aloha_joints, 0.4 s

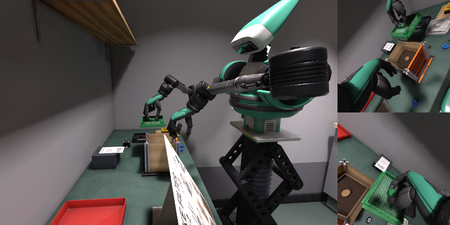R joints 59 49 -56 117 44 -87 55, 492 -151 220, -1 -1 -100, 100 1 -1, 18, tips 16 30 124, 23 63 125, 6 64 125, -11 42 56, -22 42 51. L joints 101 58 -107 137 54 -59 63, 372 82 197, 0 0 -100, -89 46 0, 35, tips 15 -22 124, 24 -72 126, 6 -72 125, -10 -40 66, -21 -39 59. Torso joints 366. Base. Camera 473 798 450, -7 -98 -21, -100 7 0
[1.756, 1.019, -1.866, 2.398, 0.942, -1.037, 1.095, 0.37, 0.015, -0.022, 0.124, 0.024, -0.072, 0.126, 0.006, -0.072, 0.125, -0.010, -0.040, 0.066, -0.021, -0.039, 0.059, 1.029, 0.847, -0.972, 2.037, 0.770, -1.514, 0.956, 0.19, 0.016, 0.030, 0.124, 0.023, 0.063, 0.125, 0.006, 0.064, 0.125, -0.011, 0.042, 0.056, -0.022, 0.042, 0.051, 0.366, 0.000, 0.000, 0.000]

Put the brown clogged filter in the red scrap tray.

[1.699, 0.607, -1.778, 2.136, 0.907, -1.302, 1.500, 0.37, 0.015, -0.022, 0.124, 0.024, -0.073, 0.125, 0.006, -0.073, 0.126, -0.010, -0.040, 0.066, -0.021, -0.039, 0.060, 0.983, 1.034, -0.875, 1.903, 0.912, -1.331, 0.706, 0.04, 0.016, 0.044, 0.120, 0.022, 0.057, 0.124, 0.005, 0.056, 0.122, -0.011, 0.043, 0.056, -0.022, 0.042, 0.051, 0.366, 0.000, 0.000, 0.000]
